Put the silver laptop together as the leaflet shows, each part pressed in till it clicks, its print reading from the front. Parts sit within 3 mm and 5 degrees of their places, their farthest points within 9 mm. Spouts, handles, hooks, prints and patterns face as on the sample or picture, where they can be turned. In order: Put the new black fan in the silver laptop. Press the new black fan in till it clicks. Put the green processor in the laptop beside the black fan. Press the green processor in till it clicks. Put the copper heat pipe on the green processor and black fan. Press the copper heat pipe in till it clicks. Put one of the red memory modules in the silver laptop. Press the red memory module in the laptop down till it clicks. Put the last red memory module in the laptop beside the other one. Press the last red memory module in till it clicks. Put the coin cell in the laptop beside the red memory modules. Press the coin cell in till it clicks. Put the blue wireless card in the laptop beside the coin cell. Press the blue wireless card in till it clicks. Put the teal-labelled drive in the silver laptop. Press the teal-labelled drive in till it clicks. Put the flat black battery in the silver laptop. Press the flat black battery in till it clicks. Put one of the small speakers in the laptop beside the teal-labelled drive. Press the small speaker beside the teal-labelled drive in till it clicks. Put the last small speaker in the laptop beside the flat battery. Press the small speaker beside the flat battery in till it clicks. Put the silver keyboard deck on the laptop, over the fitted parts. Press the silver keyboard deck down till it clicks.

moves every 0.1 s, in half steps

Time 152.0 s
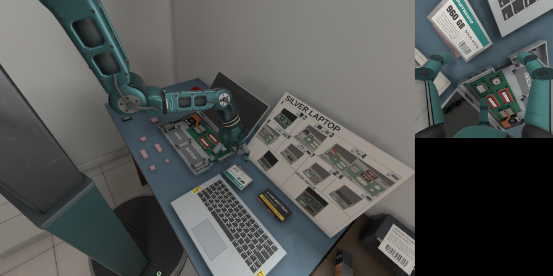C546 R535640368494600496408496539131t500427652i564537653m436537652e460569358

R521482418486494515500t500499500i501501500m499501500
R521484418487492518500t500499500i498499500m502499500
R518488429488492516500t500503500i496498500
R516494442489494512500i499500500m501500500
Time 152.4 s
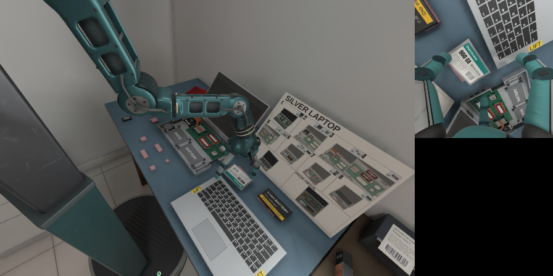C546 R539637351483598487407488535130t500426653i563536653m437536652e468568356

R508506466t500502500i499500500m501500500
R502516487t500501500
R500516500500500500500t500499500m502499500
R499508502t500499500i499499500m502499500
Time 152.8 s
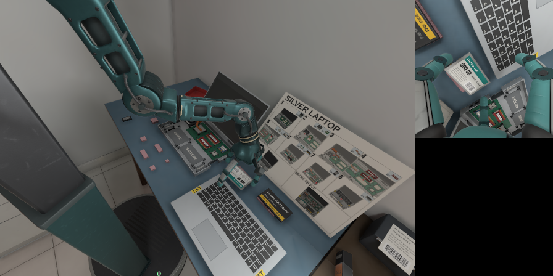C546 R539639346480597483407487534128t500428653i563536653m438536652e470567356

R502504501t500501500
R500502500
Rm499500500
hold
R500502500
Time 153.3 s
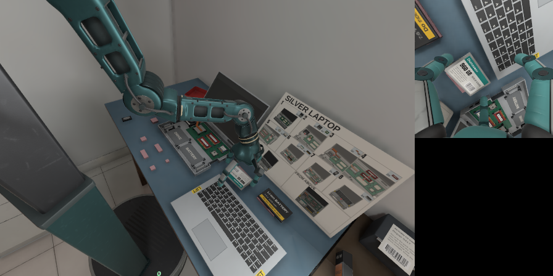C546 R540640346480597484407487534126t500429653i562536653m438536652e471567356

R498510499
R497520498
R497524498
R498522499
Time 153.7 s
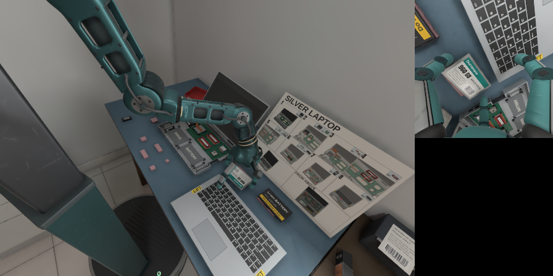C546 R539643346480597484407487534126t500429653i562536653m438536652e471567356

R500516500
R500508500498498499500
R500502500
hold
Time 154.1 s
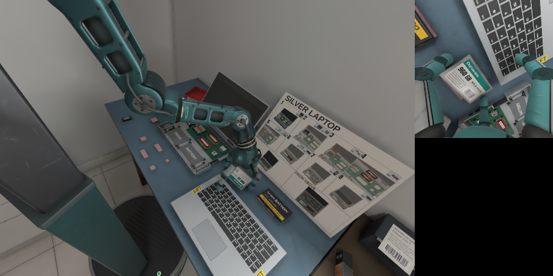C546 R539645346481597483407487534126t500429653i562536653m438536652e471567356

hold
R503502502t500505500i496498500m505497500
R505502504t500511500i491495500m510494500
R505502504t500511500i490494500m510494500
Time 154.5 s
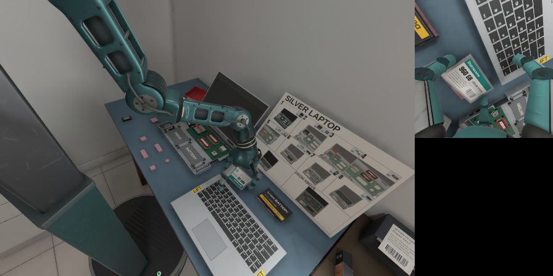C546 R540646346481597483407487534113t500435653i557533653m444533652e472566356

Rt500508500i490494500m510494500
Rt500495500i500500499m501499500
Rt500499501i497498501m507496501
Rt500506501i492495501m513493501
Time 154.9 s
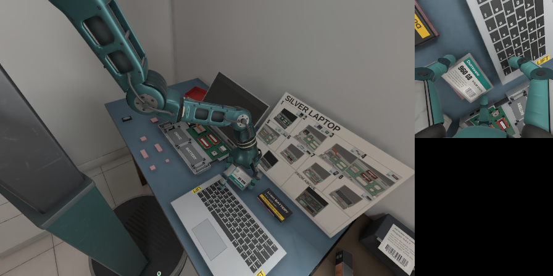C546 R540646347481597483407488534109t500433653i551530653m446531653e472566356

Rt500512501i487492500m515491500
Rm513492500
Rt500518499i489493498m517489498
R500498500m517489499
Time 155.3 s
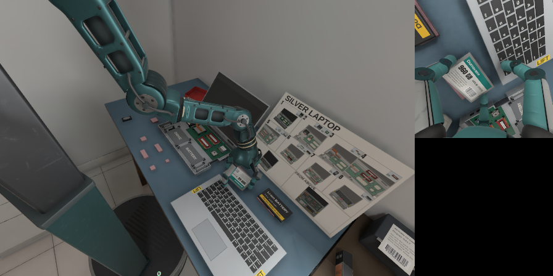C546 R540646347481597483407488534096t500435653i537522652m447531653e472566356

R500492500t500516500m517489499
R500484500m518488499
R500474500m518488499
R497466500501504498500m518487499
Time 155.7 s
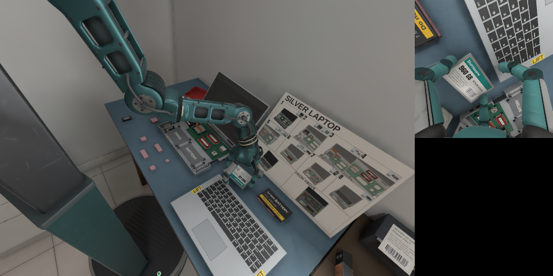C546 R540642347481597483407488534094t500436652i534520651m447531652e471567356

R490464510511518488500m518487499
R482470521521536478500m518487499
R473478530529550472500m518487499
R468482536531558468500m518487499
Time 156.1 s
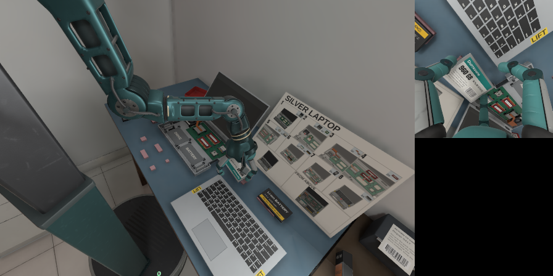C546 R536636352495600502418495557094t500436652i534520651m447531652e461569355

R463486542534564468500m518487499
R460488547536566472500m518487499
R458490549536568475500m518487499
R457492550538570479500m518486499
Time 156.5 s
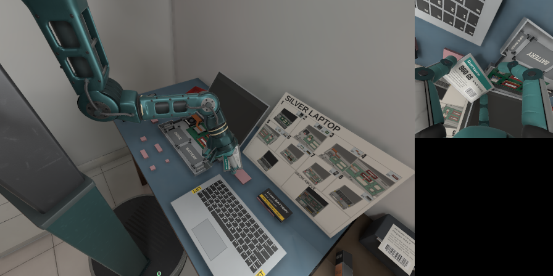C546 R528634362522595523452490587093t500436652i534520651m447531652e445571353

R457494550536570485500m518486499
R456494549537572490500m518486499
R456494552538572496500m517486499
R453496552536572502500m517486499
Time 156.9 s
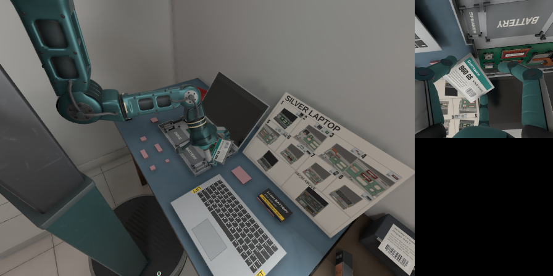C546 R519632373542586530499467594093t500436652i534520651m447531652e434570349

R456496552535572506500m517486499
R457496550534572511500m517486499
R457494550532572517500m517486499
R456494552532572521500m517485499
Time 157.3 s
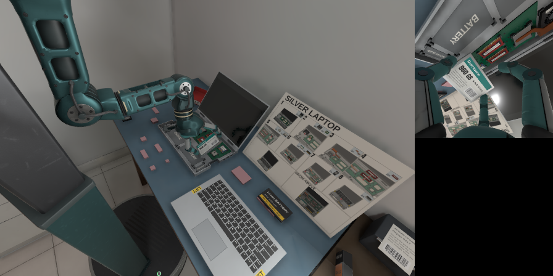C546 R510631384550583525548449572093t500436652i534520651m447531652e434570347

R456494552531570526500t501515500m517485499
R459494552530570527500t501515500m517485499
R460492550527570530500t501515500m517485499
R461492548528570533500t501515500m517485498
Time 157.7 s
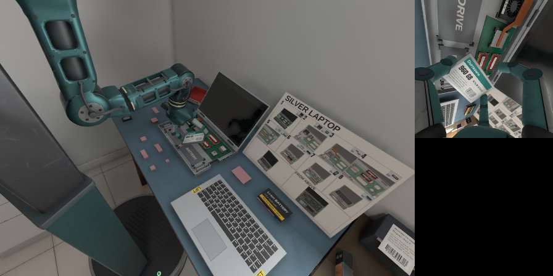C546 R501630394544588518584453527093t500436652i534520651m447531652e437571348

R465492546526568535500t501515500m517485498
R468494543525564536500t501515500m517485498
R470494540522562537500t501515500m516485499
R474492538521558536500t501515500m516485499
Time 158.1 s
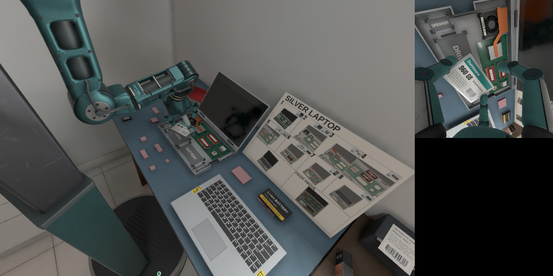C546 R493629402529595516594475478093t500435652i534520651m447531652e440571350

R477494530517550530500t501515500m516484499
R483496522515540524500t501515500m516484499
R490498513509522514500t501515500m516484499
Rt501515500m516484499
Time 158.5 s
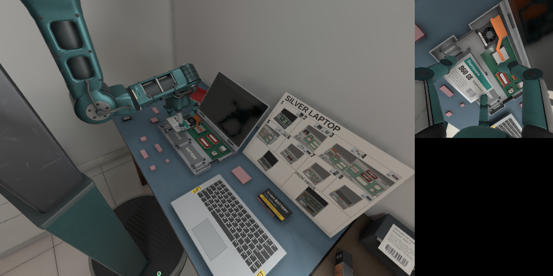C546 R490629406518597518589492455093t500435652i534520651m447531652e441571350

Rt501515500m516484499
Rt501515500m516484499
Rt501515500m516484499
R500508500t501515500m515483499e498510499
R500526500t501515500m515483499e498526499
R498542499t501515500m515483499e498540499
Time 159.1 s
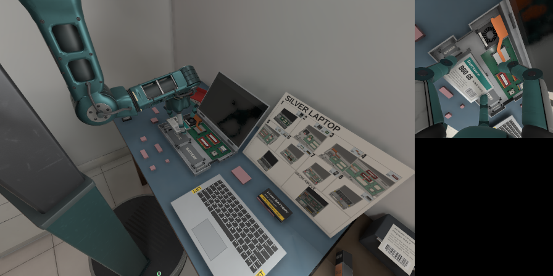C546 R490631406519596519589491455093t500436652i534520651m447531652e441573350

R500550500t501515500m515483499e498544499
R500552500t501515500m515483499e500544500
R500546500t501515500m515483499e500544500
R500532500t501515500m515483499e500544500
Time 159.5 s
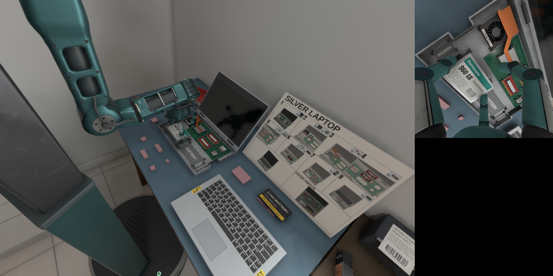C546 R490642406518597519589491456093t500436652i534520651m447531652e441582350

Rt501515500m514483499e500528500
Rt501515500m514483499
Rt501515500m514483499
Rt501515500m514483499
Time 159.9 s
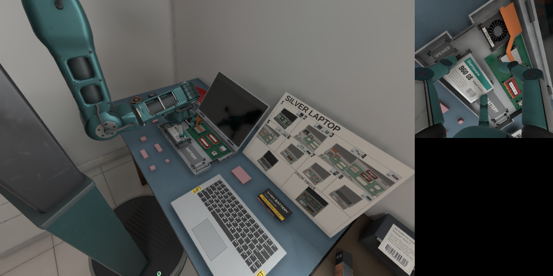C546 R490643406518597519589491456093t500436652i534520651m447531652e441586350

Rt501515500m514483499
Rt501515500m514483499
R499502502t501515500m514483499
R496502502t501515500m514483499
R496504502t501515500m514483499
R497506500t501515500m514482499
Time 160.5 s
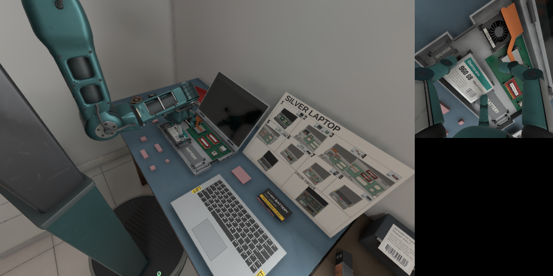C546 R490644407519596519589491456094t500436652i534520651m446531652e441586350

R500506500t501514500m514482499
R500504500t501514500m514482499
R500502500t501515500m514482499
Rt501515500m514482499
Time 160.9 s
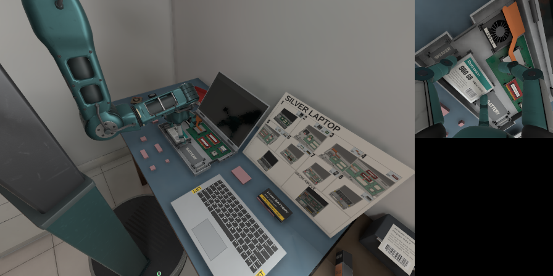C546 R489645407518597519589491456094t500436652i534520651m446531652e441586350

Rt501515500m514482499
R500500500t501514500m514482499
Rt501514500m514482499
Rt501515500m514482499
R500500500501500498500t501511501m512489500
Rt500504500m504496500
Rt500499500i501500500m499500500
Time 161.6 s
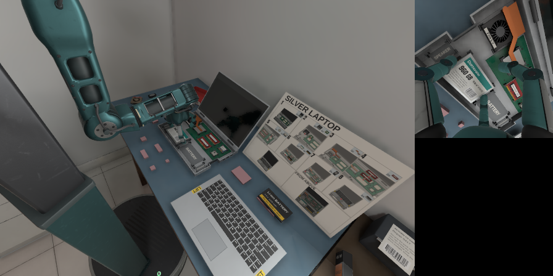C546 R489645407519596519589491456094t500435652i534520651m446531652e440586350

Rt500499500i501501500m499501500
Rt500498500i502501500m499501500
Rt500498500i503502500m499501500
Rt500496500i507504500m496502500
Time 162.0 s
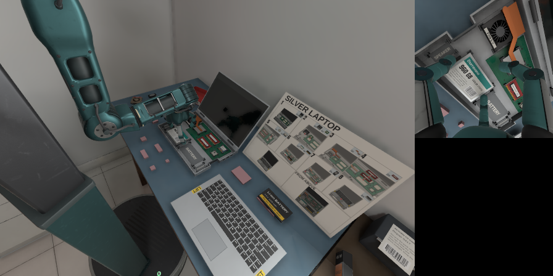C546 R489645407519596519589491456098t500433652i536521651m444532652e440586350

Rt500493500i517510501m492505500
Rt500496500i520512501m494503500
Rt500501500i517510500m498501500
Rt500504500i509505500m501499500
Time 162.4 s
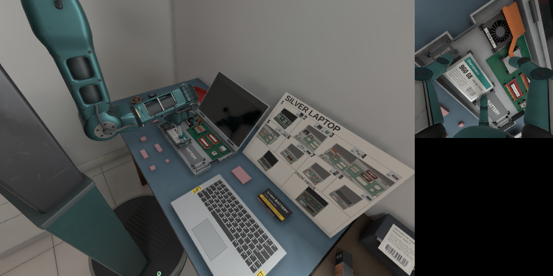C546 R489645407519596519589491456121t500428652i555532653m438536652e440586350

Ri504502500
hold
Rm502499500
R500498500
R500490500
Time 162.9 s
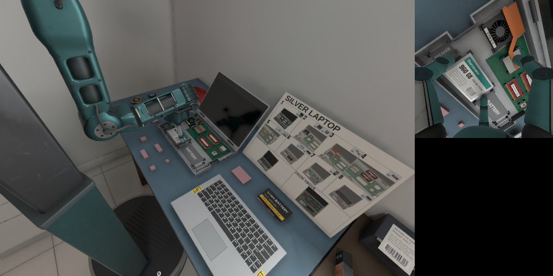C546 R489645407519596519589491456120t500432652i558534653m440535652e440586350

R500484500
R500486500
hold
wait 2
R498498499t500506501i495497500m506496501
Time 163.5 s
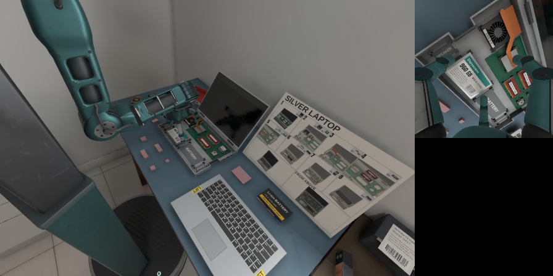C546 R489642407519596519589491456120t500432652i559534653m440534652e440586350

R496498499497500498500t500511501i490494500m511494501
R496500499495498496500t500511500i490494500m511493500
R496504499t500508500i490494500m510494500
R496506499497498498500i496498500m504498500
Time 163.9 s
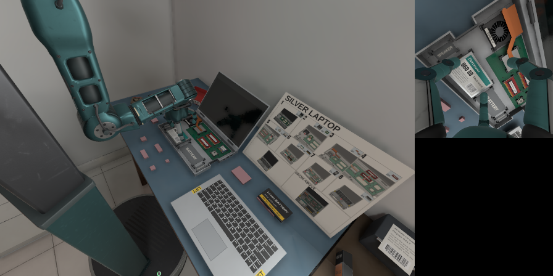C546 R489643406521596517589489456096t500443653i548528652m452528652e440586349

R494508501497498498500t500504500i496498500m504497500
R497508500497500498500t500505500
R498510499t500496500i497498500
R500514500t500501500i498499500
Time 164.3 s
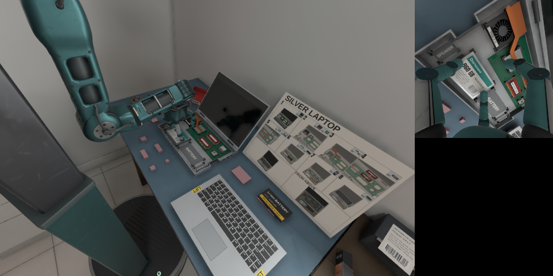C546 R488644406522596515589486457087t500447653i545526653m455526652e439586349

R500516500t500501500m502499500
R500522500
R500526500t500502500
R500526500i499499500
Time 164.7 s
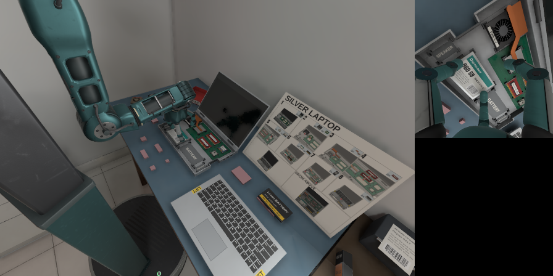C546 R488645406521596516589487457086t500447652i544525653m455526651e440586350

hold
R500526500
hold
hold
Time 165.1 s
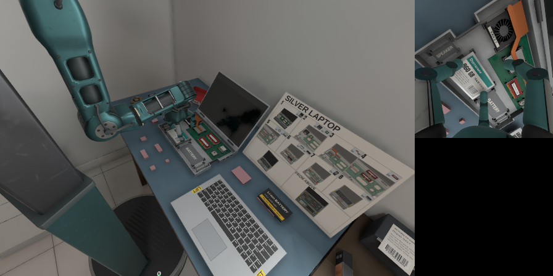C546 R488645406521597515590488457086t500447652i543525653m455526651e441586350

R498514499
R498504499t500500501i502501500m500500502
R498490499t500499500i503502500m498501501
R498478499i504502500
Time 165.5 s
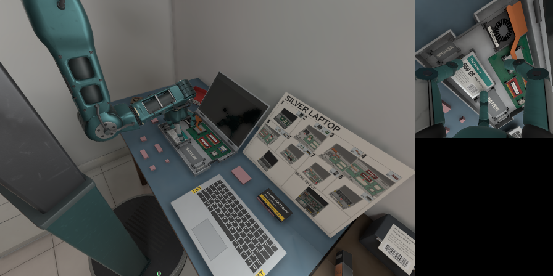C546 R488644406521597515589487457088t500447652i545526653m455526652e440586349

R498472499m498501500
R498474499t500499500
R500482500
R502490501
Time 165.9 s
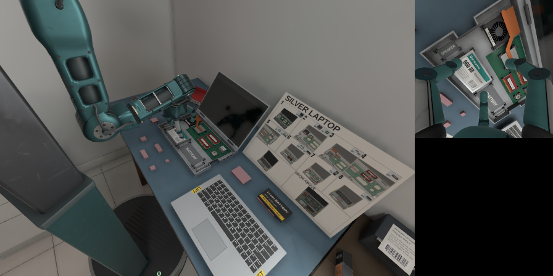C546 R488639406522596515589487457091t500446652i547527653m454527652e439586349

hold
hold
hold
R507496488499488492500t500498500i502501500m497502500
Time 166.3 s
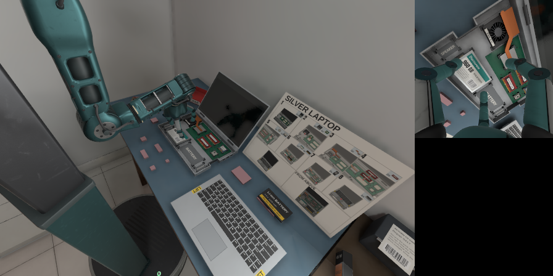C546 R488639406522596515589486458091t500446652i547527653m454527652e440586349

R515494476496478482500t500492500i507504500m492504500
R524490465494468475500t500487500i512507500m488507500
R530488457492462471500t500483500i515509500m485508500
R534486448490456467500t500485501i515509500m485509500
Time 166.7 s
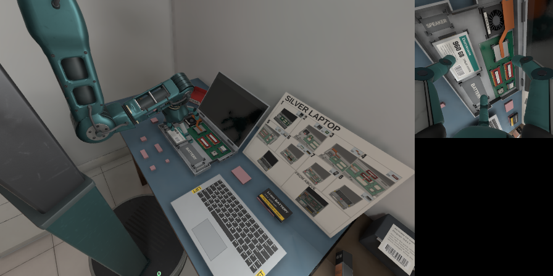C546 R494636398536592518593467481122t500430652i560535653m440535653e437586347

R538486443489452464500t500489501
R542484441489450464500t500492500
R546484439486446465500
R548484436482444464500t500499500
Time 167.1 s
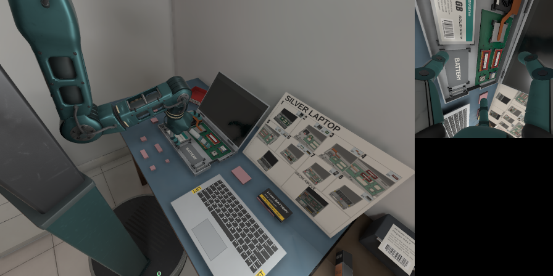C546 R503633386550583527581445518140t500420653i567539653m432539653e430585346

R550484433479444464500t500501500
R553486432479444464500
R554488431476442465500
R554492431474442465500
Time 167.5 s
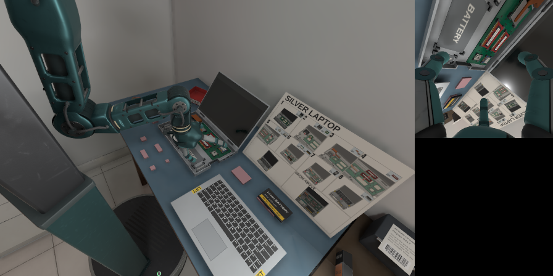C546 R514629372556574537550434556140t500422653i567539653m432539653e426584349

R557494430471442466500
R557498430468440466500
R559500432465440466500
R562504431463440470500
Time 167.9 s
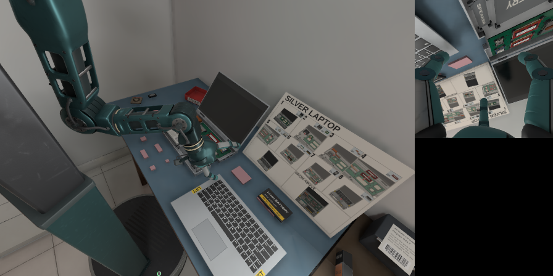C546 R526629358554571545505444583140t500422653i567539653m432539653e429585354

R563506432460442473500
R568506433458442479500
R568508436456442485500
R570508437455442494500
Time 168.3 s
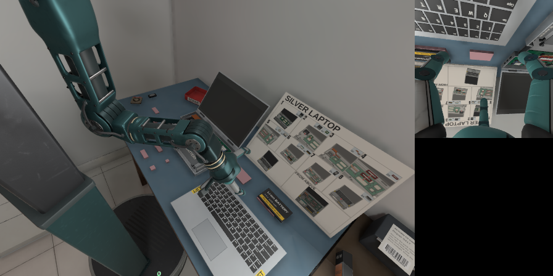C546 R539631344544578544461472588140t500422653i567539653m432539653e442586354

R569508442453444502500
R569508444452446511500
R571508448450448520500
R572508451450452527500
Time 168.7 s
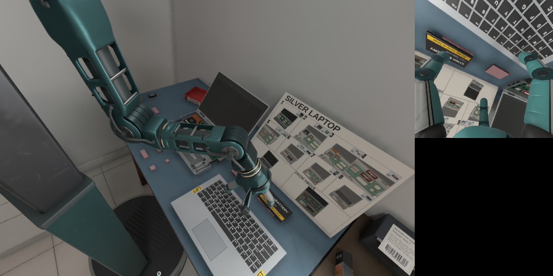C546 R553633332520594527431494572140t500422653i567539653m432539653e463584347

R569508454452454534500
R562508461454458538500
R556506465457464540500
R546508472462470537500
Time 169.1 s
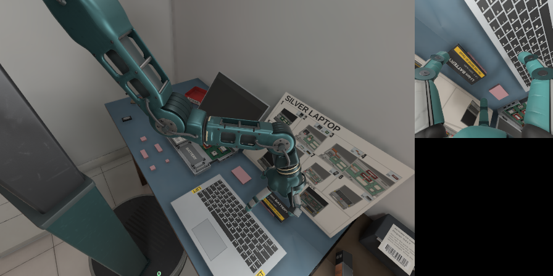C546 R565635322489599497415492551140t500422653i567539653m432539653e488573344

R536510479470476530500
R517516490481486518500
R502518497
R496516499
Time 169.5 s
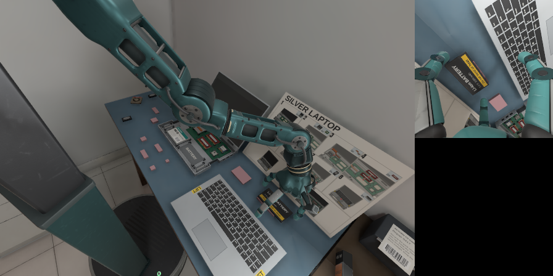C546 R568638320478596485412487545140t500422653i567539653m432539653e501564345

R497510500
hold
hold
R500502500
